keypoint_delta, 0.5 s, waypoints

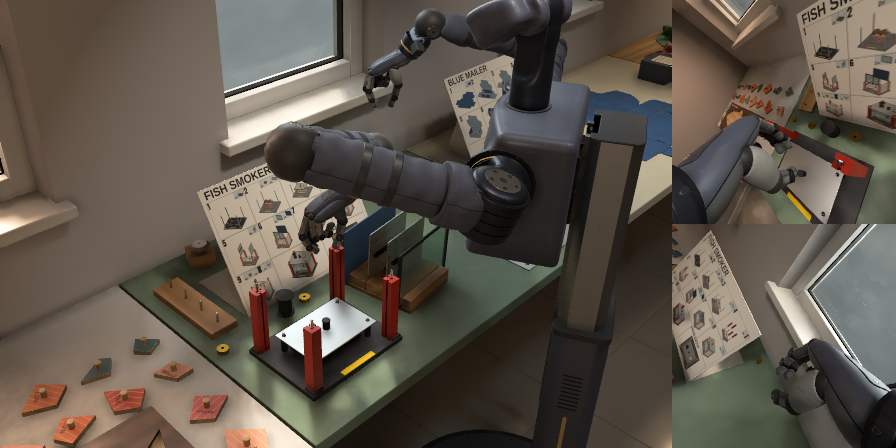R 109 730 1760, 0 100 0, -98 0 18, 22, tips 15 28 125, 24 65 125, 6 66 126, -10 40 66, -22 39 60. L -33 846 1289, 3 99 -12, 98 -1 20, 27, tips 15 -26 124, 24 -68 125, 7 -68 125, -10 -40 66, -22 -39 60. Base. Camera 1062, -1 53 85, 100 1 0

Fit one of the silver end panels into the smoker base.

R501500500499500500499500500t500500500i500501500m500500500r500500500l500500499 L601495594483505497478500550t500501500m500500500r500500500l500500500 B500500500
